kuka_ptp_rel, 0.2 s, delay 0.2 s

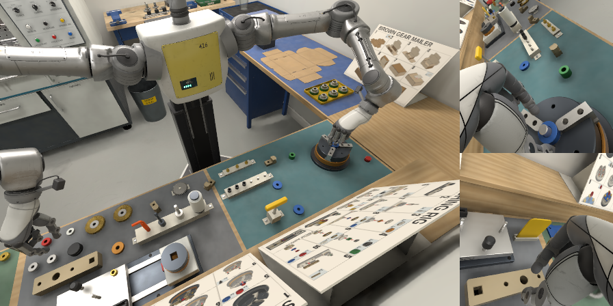R joints 51 112 -71 106 -112 49 -108, 474 -614 170, 0 1 -100, 71 -70 0, 10, tips 16 33 135, 17 71 136, 7 47 81, -11 43 71. L joints 66 81 -76 96 132 -62 -79, 562 392 106, 0 0 -100, 6 100 0, 27, tips 14 -21 134, 17 -81 135, 7 -47 80, -11 -43 71. Torso joints 770. Camera 897 -240 732, -60 27 -75, 47 88 -6

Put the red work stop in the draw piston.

R: PTP_REL {A1 0.01, A2 -0.06, A3 0.01, A4 -0.06, A5 0.01, A6 0.03, A7 -0.03}
R: GRIP(10.6)
L: PTP_REL {A1 -0.51, A2 -2.07, A3 1.39, A4 -8.61, A5 0.71, A6 -3.04, A7 -1.50}
L: GRIP(21.7)
L: SET_thumb({thumb_x 0.3, thumb_y 1.2, thumb_z 0.4})
L: SET_middle({middle_x 0.0, middle_y 1.0, middle_z 0.9})
L: SET_ring({ring_x 1.1, ring_y 0.2, ring_z 0.2})
